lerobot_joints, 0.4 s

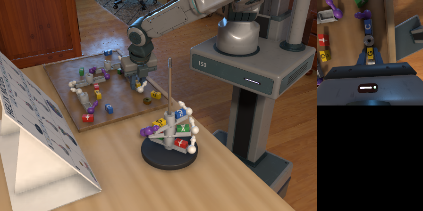R joints -37 64 -69 129 68 43 37, 393 -179 23, -13 -28 -95, -91 41 0, 22. Torso joints 491. Camera 1116 574 598, -63 -57 -54, -67 75 -1
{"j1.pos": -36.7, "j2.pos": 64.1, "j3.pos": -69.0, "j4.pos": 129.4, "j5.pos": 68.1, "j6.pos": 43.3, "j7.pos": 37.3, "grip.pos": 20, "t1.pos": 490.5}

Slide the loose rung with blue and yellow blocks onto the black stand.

{"j1.pos": -40.4, "j2.pos": 60.1, "j3.pos": -73.4, "j4.pos": 130.4, "j5.pos": 63.1, "j6.pos": 43.9, "j7.pos": 35.1, "grip.pos": 0, "t1.pos": 490.7}
